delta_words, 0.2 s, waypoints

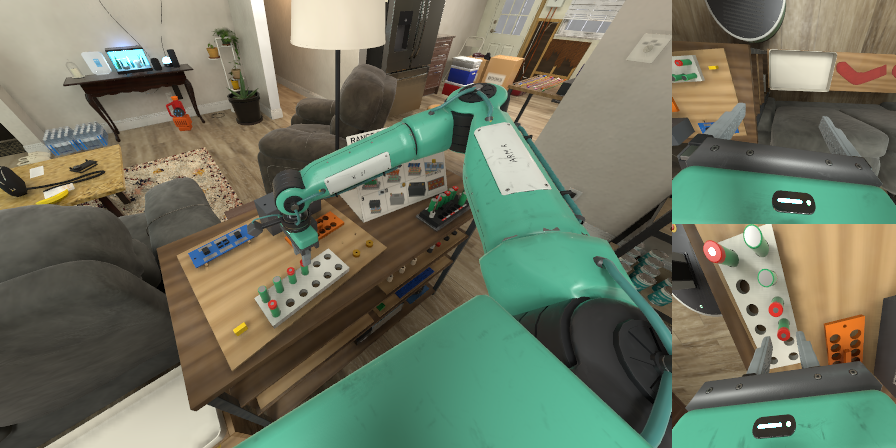R -89 492 372, 0 100 0, -59 0 81, 36. L -472 231 68, 0 100 0, -89 0 -46, 110. Base. Head -28 45. Camera 597, 0 71 71, 100 0 0

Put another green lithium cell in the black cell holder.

R right 2 down 14 tipaway 0 L right 0 tipaway 0 E501500
